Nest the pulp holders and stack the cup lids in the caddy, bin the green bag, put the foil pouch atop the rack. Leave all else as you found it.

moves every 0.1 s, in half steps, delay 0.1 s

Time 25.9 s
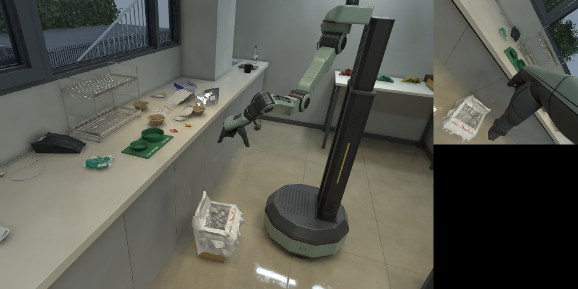C528 R520653543507596527403500525080t520487647i520621650m507552590r486548580e604614586

B503500436
B503500435
B503500435
B503500435
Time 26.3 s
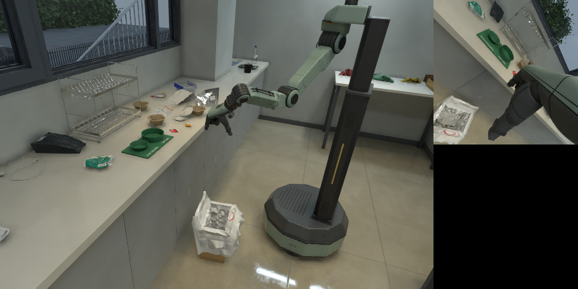C528 R503653576512596525410500544080t520487647i520621650m507552590r486548580e594614602

R502498501 B502500437
B502500440
B502500444
B502500448
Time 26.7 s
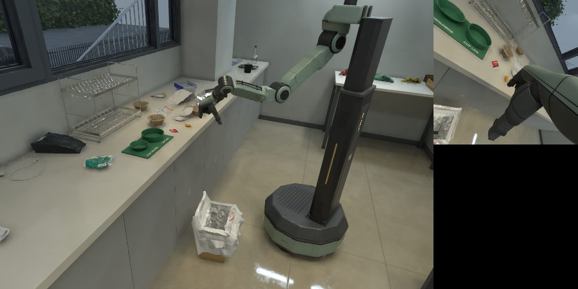C528 R494652612517596522420500561080t520487647i520621650m507552590r486548580e587614619

B502500452
R501500498 B502500458
B502500465
B501500472
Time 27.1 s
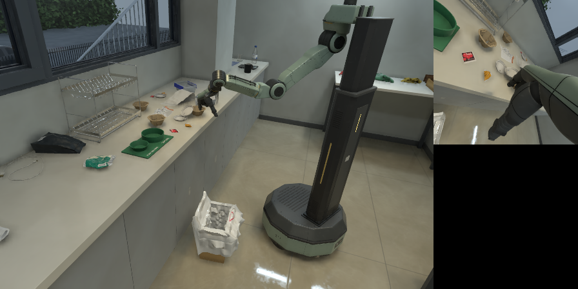C528 R491653640520596519430500572080t520487647i520621650m507552590r486548580e585614633

B501500479
B501500486
R500500496
B504500499
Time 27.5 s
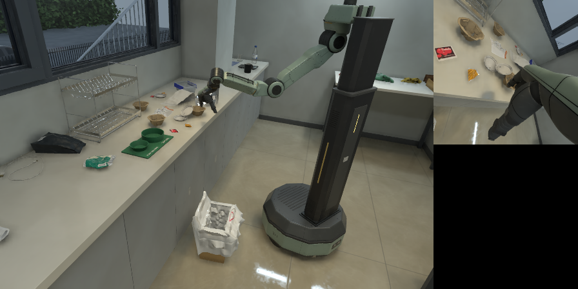C528 R491652652521596518436500576080t520487647i520621650m507552590r486548580e584614640

B513500501
B525500500
R497502507 B536500500
B544500500
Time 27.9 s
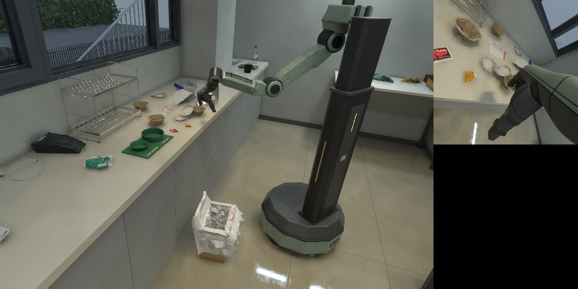C528 R488652656521596518436499576080t520487647i520621650m507552590r486548580e581614644

B550500500
B553500500
B555500500
B555500500
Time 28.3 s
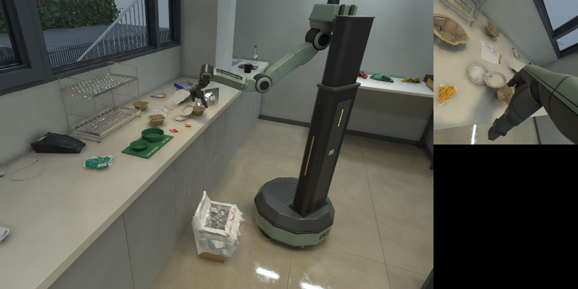C528 R475652675521596518436500576080t520487647i520621650m507552590r486548580e569614662

B552500500
B547500500
B540500500
B530500500
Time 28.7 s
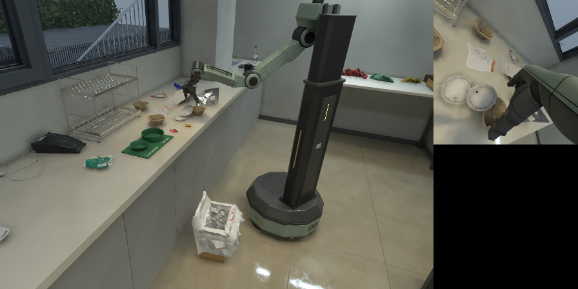C528 R462653694521596518436500577080t520487647i520621650m507552590r486548580e555614681

B520500500
B509500500
hold
hold
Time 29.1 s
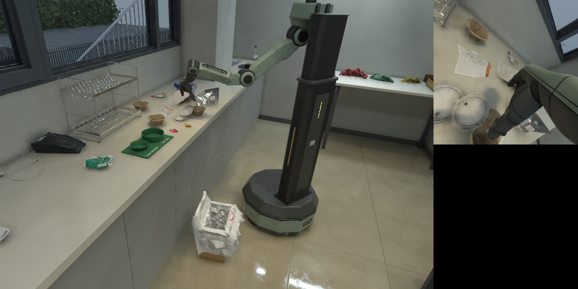C528 R456653702521596518436500577080t520487647i520621650m507552590r486548580e550614689

R499518473500502500500 B500500500
R495540454500504500500
R493554453
R496558461500502500500
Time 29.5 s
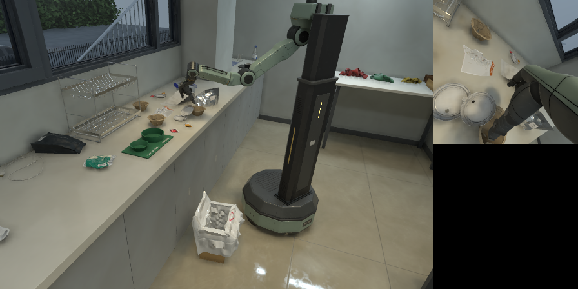C528 R456657697521596518437500578080t520487647i520621650m507552590r486548580e549612686

R500552476500502500500
R501542494
R502532501
R502524501
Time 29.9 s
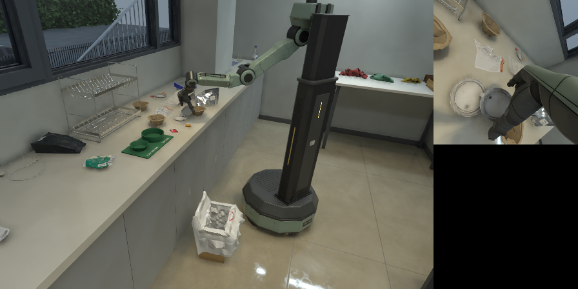C528 R456668691522596518438500578080t520487647i520621650m507552590r486548580e548610683

R500514500
R500506500
hold
hold
